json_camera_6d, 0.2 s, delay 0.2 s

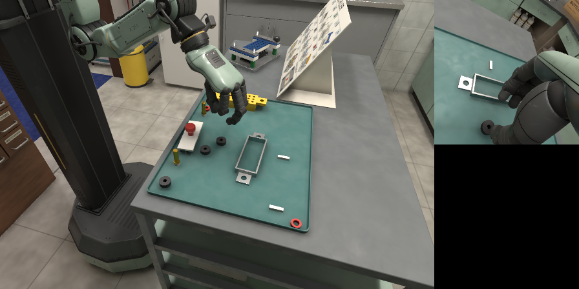R 17 -83 661, -1 73 68, 75 45 -48, 39, tips 19 27 148, 31 85 150, 8 85 150, -13 48 80. Camera 1370, 1 -74 -68
{"arm": {"position": [0.017, -0.083, 0.661], "rotation": [0.656, -0.513, 0.554, 0.755, 0.452, -0.476], "gripper": 0.039, "thumb": [0.019, 0.027, 0.148], "index": [0.031, 0.085, 0.150], "middle": [0.008, 0.085, 0.150], "ring": [-0.013, 0.048, 0.080]}}

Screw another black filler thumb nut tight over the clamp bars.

{"arm": {"position": [0.011, -0.066, 0.659], "rotation": [0.654, -0.508, 0.560, 0.756, 0.452, -0.473], "gripper": 0.039, "thumb": [0.019, 0.027, 0.148], "index": [0.031, 0.085, 0.150], "middle": [0.007, 0.085, 0.150], "ring": [-0.013, 0.048, 0.079]}}
